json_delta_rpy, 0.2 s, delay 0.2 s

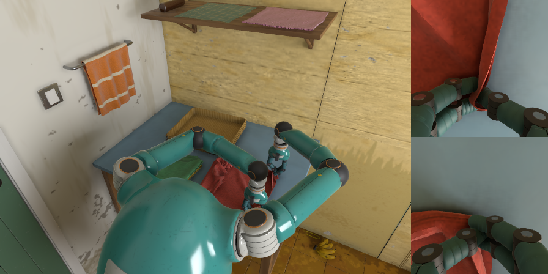R 591 -144 813, 0 3 -100, 10 -100 -3, 0, tips 0 1 143, 12 -3 144, -12 0 145. L 334 -143 796, -1 -1 -100, -4 -100 1, 0, tips 0 4 142, 12 -7 144, -12 -6 144. Base. Camera -355 -358 1718, 68 42 -60, 50 -87 -4

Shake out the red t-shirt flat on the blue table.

{"right": {"position": {"x": -1.6, "y": -1.8, "z": 5.2}, "rotation": {"roll": 1.7, "pitch": 0.1, "yaw": 0.0}, "grip": 0.13, "thumb": {"thumb_x": 0.0, "thumb_y": -8.2, "thumb_z": 0.8}, "index": {"index_x": 0.0, "index_y": 3.1, "index_z": 0.3}, "middle": {"middle_x": 0.0, "middle_y": 7.3, "middle_z": 0.4}}}
